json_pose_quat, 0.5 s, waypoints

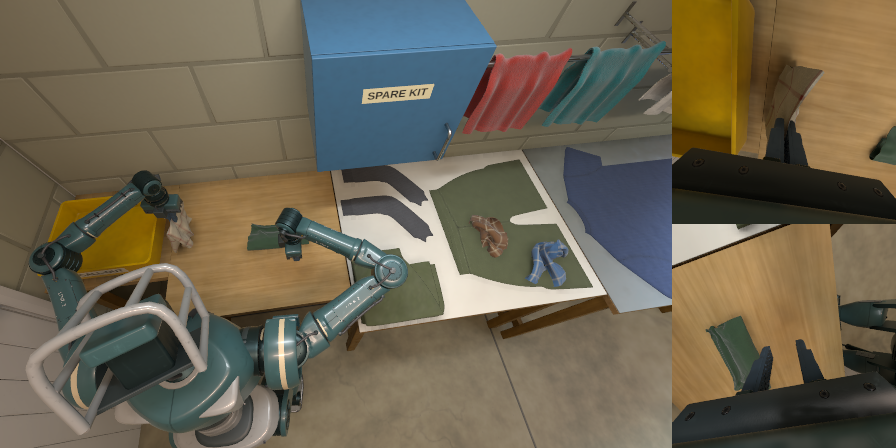R 361 -237 153, 0 0 -100, -100 -1 0, 33. L 542 204 126, -1 7 -100, 1 -100 -7, 3. Base. Camera -57 -311 1080, 48 -6 -87, -9 -100 2
{"right": {"position": [0.361, -0.237, 0.153], "rotation": [0.002, -0.709, 0.705, 0.000], "gripper": 0.033}, "left": {"position": [0.542, 0.204, 0.126], "rotation": [0.035, -0.999, -0.003, 0.003], "gripper": 0.003}, "base": [0.000, 0.000, 0.000]}

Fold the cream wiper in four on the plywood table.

{"right": {"position": [0.361, -0.237, 0.154]}, "left": {"position": [0.543, 0.151, 0.093], "rotation": [0.134, -0.991, -0.004, 0.005], "gripper": 0.000}}
